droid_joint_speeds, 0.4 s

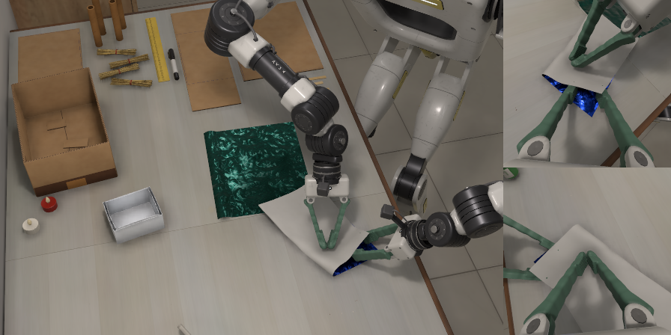R joints 121 2 -110 88 -46 -30 -44, 644 91 19, 48 32 -82, 55 -84 -1, 0. L joints 103 47 -86 90 -46 18 -134, 609 165 21, 5 -71 -71, -100 -6 -1, 40. Torso joints 332. Camera 1562 523 1422, -55 -38 -75, -55 84 -3

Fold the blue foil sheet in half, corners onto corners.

[0.00, 0.00, 0.00, 0.00, 0.00, 0.00, 0.00, 0.96, 0.02, 0.03, 0.02, 0.04, -0.03, 0.00, 0.02, 0.68, 0.000]
